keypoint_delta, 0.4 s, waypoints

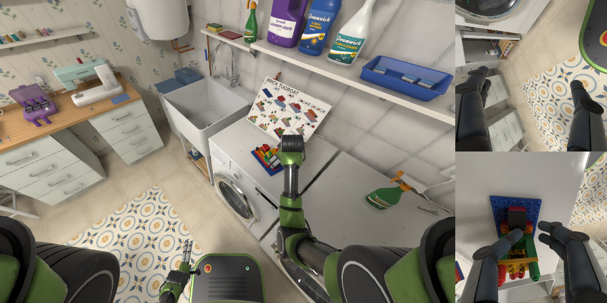R 238 675 462, -25 96 10, -74 -13 -66, 25, tips 0 -23 147, 12 19 146, -12 19 147. L -220 1083 95, 0 69 72, 0 72 -69, 126, tips 0 75 145, 12 -74 147, -12 -74 147. Base. Head 0 52. Camera 1595, 0 78 62, 100 0 0

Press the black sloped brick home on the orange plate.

R500478500496500497503501503t500502499i500499500m500500500 L500500500 B500500500
